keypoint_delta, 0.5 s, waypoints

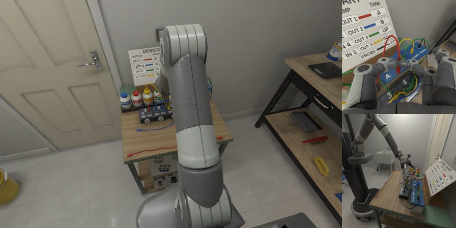R 74 663 831, 36 50 79, 90 3 -43, 0, tips 0 -12 158, 30 94 176, 0 8 161, -30 95 176. Base. Head -28 50. Camera 1665, 0 77 64, 100 0 0

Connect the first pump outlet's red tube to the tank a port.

R430551549557416505553415499t500515490i500501500m500475482r500500500 B500500500
